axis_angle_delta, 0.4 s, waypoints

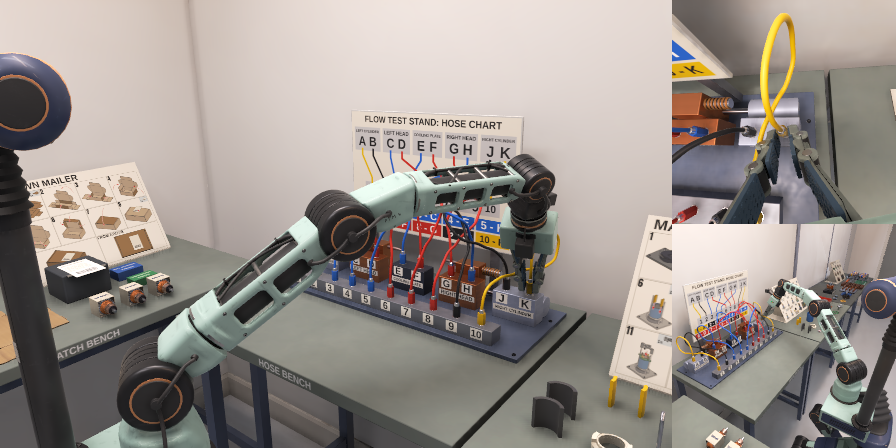R 722 -276 107, 46 14 -87, 24 -97 -3, 14. Base. Camera -340 -709 572, 71 64 -29, 66 -75 -4

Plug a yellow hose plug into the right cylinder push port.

position: 0.0 0.0 -2.6; rotation: 0.08 0.99 0.09 1.0; gripper: 0.0
base: 0.0 0.0 0.0
